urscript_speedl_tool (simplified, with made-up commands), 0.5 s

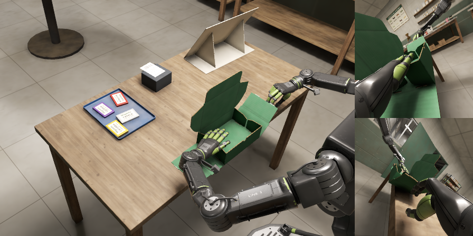R 510 1058 1227, -53 80 -29, -69 -60 -39, 43, tips 15 18 125, 23 76 125, 6 76 126, -10 40 66, -21 39 60. L 223 1114 956, 39 85 35, -43 51 -75, 29, tips 56 -104 74, 27 -144 97, 4 -153 102, -17 -144 97, -40 -123 85. Base. Camera 1921, 3 69 72, 100 -5 0

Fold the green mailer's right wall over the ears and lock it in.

right: speedl(in_tool([0.008, 0.032, 0.025, -0.01, 0.00, 0.00]), a=5)
right: rq_move(140)
right: set_thumb([0.000, 0.000, 0.000])
right: set_index([0.000, 0.000, 0.000])
right: set_middle([0.000, 0.000, 0.000])
right: set_ring([0.000, 0.000, 0.000])
right: set_little([0.000, 0.000, 0.000])
left: speedl(in_tool([0.000, 0.000, 0.000, 0.00, 0.00, 0.00]), a=5)
left: rq_move(172)
left: set_thumb([0.003, 0.000, 0.001])
left: set_index([0.000, 0.000, 0.000])
left: set_middle([0.000, 0.000, 0.000])
left: set_ring([0.000, 0.000, 0.000])
left: set_little([0.000, 0.001, 0.003])
set_base([0.000, 0.000, 0.000])
